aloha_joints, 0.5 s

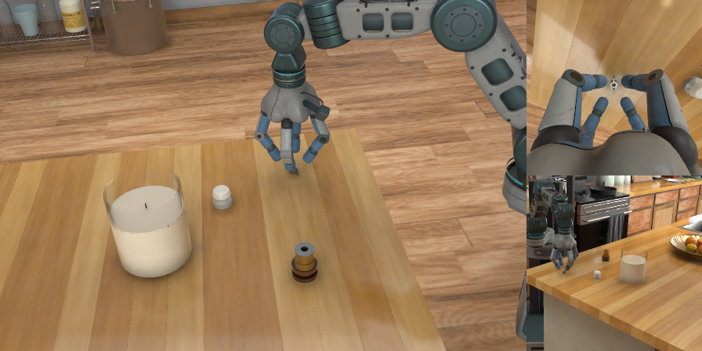R joints 10 -34 30 75 0 75 -5, 632 153 44, 0 0 -100, 87 49 0, 40, tips 0 -30 158, 29 0 157, 0 29 158, -29 0 157. Torso joints 542. Camera -2 940 720, 55 -60 -58, -77 -64 -6
[0.182, -0.601, 0.519, 1.308, -0.005, 1.312, -0.084, 0.25, 0.000, -0.030, 0.158, 0.029, 0.000, 0.157, 0.000, 0.029, 0.158, -0.029, 0.000, 0.157, 0.542]

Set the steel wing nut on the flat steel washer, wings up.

[0.190, -0.617, 0.543, 1.346, 0.011, 1.256, -0.109, 0.10, 0.000, -0.018, 0.158, 0.018, 0.000, 0.157, 0.000, 0.017, 0.158, -0.017, 0.000, 0.157, 0.542]
